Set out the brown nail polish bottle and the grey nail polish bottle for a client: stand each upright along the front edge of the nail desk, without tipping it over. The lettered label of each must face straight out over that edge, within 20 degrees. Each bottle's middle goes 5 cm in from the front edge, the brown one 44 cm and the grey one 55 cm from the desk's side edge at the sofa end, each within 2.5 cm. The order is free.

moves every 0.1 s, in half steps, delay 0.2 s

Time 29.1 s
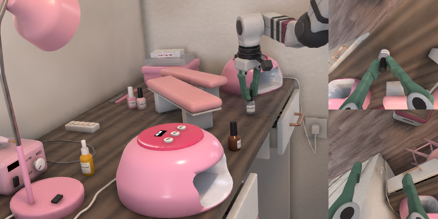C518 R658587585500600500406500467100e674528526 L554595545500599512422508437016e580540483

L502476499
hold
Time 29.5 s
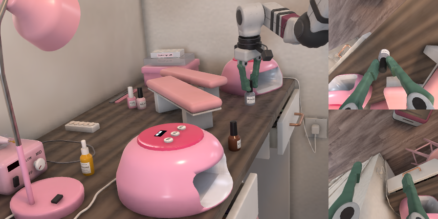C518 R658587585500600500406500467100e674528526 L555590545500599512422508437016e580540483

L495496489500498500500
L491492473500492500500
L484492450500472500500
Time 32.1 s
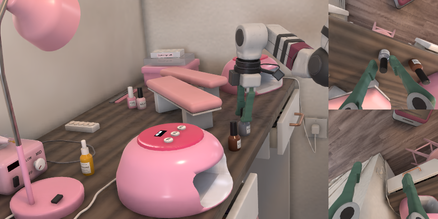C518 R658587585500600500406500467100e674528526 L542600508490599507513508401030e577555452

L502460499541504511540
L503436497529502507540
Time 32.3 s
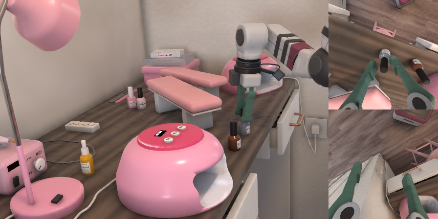C518 R658587585500600500406500467100e674528526 L542599508488598514512515402038e579556445

L507426495519500503540
L517428495513502501540
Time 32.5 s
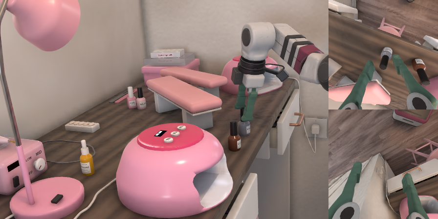C518 R658587585500600500406500467100e674528527 L542593508484594529510530405055e579557440

L528434488513502499500
L536438483513502501500
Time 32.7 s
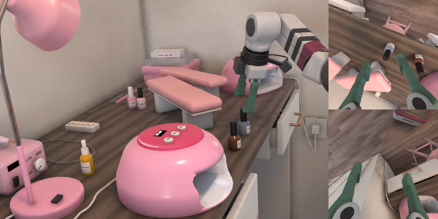C518 R658587585500600500406500467100e674528526 L543584507483592535509537407073e579557438

L538450482512502502500
L529468486512500502500
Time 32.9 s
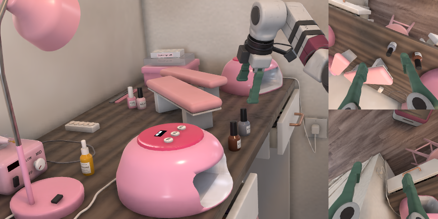C518 R658587585500600500406500467100e674528526 L547577506483590540508541409091e581558436

L517482493509500501500
hold
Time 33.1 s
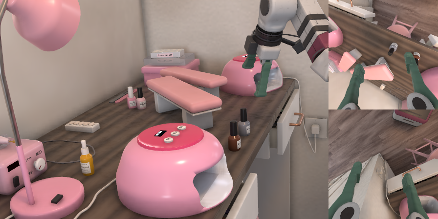C518 R658587585500600500406500467100e674528526 L551572504483588544507546411100e585559435

hold
L500502500500500500500
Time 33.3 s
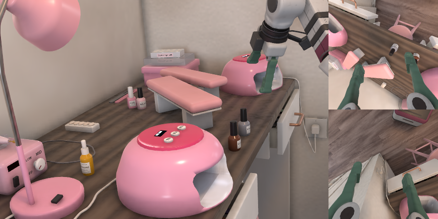C518 R658587585500600500406500467100e674528526 L552570503482587547507548413100e586559434

hold
hold
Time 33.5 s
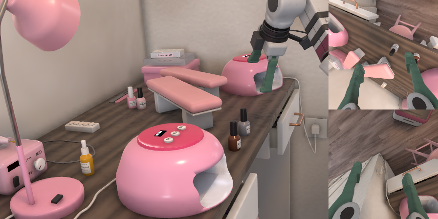C518 R658587585500600500406500467100e674528526 L552571503482587547507548413100e586559434

hold
hold
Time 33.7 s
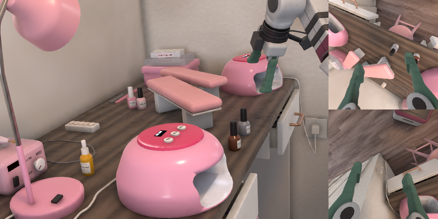C518 R658587585500600500406500467100e674528526 L552571503482587547507548413100e586559434

hold
hold
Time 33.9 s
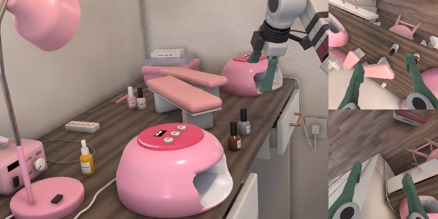C518 R658587585500600500406500467100e674528526 L552571503482587547507548413100e586559434

hold
hold
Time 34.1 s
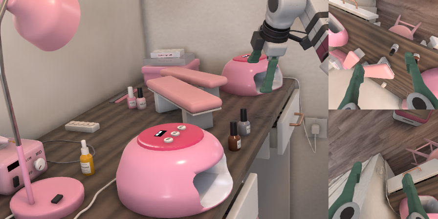C518 R658587585500600500406500467100e674528526 L552571503482587547507548413100e586559434

hold
hold
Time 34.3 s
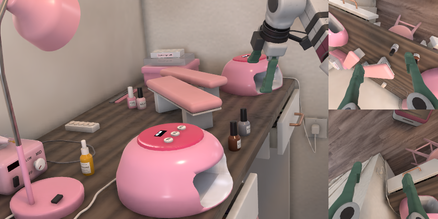C518 R658587585500600500406500467100e674528526 L552571503482587547507548413100e586559434

hold
hold
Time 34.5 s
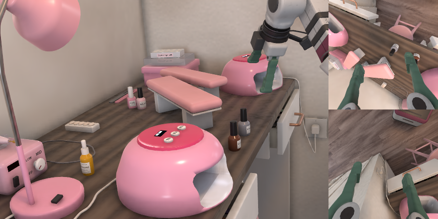C518 R658587585500600500406500467100e674528526 L552571503482587547507548413100e586559434

done
